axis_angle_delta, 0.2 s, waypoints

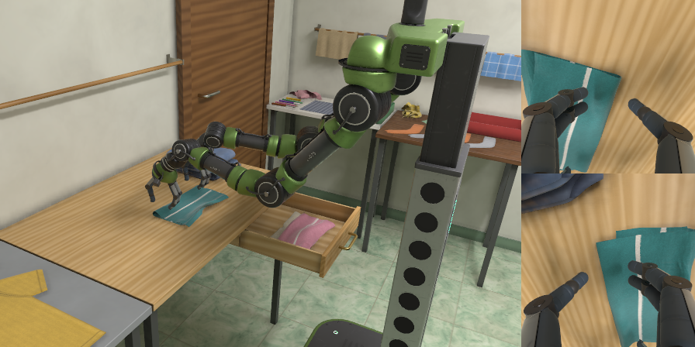R 754 2 851, 13 0 -99, -99 10 -13, 56, tips 0 -37 146, 12 36 147, -12 36 147. L 753 199 850, 13 0 -99, 97 20 13, 56, tips 0 37 146, 12 -36 146, -12 -36 147. Base. Camera -199 1356 1631, 40 -82 -41, -89 -46 5

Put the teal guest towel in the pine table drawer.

right position: -0.5 0.2 -0.7; rotation: -0.01 1.00 -0.09 5.6; gripper: 5.8; thumb: 0.0 -0.1 0.0; index: 0.0 0.1 0.0; middle: 0.0 0.1 0.0
left position: -0.6 -0.2 -0.6; rotation: -0.01 1.00 0.00 5.6; gripper: 5.8; thumb: 0.0 0.1 0.0; index: 0.0 -0.1 0.0; middle: 0.0 -0.1 0.0
base: 0.0 0.0 0.0
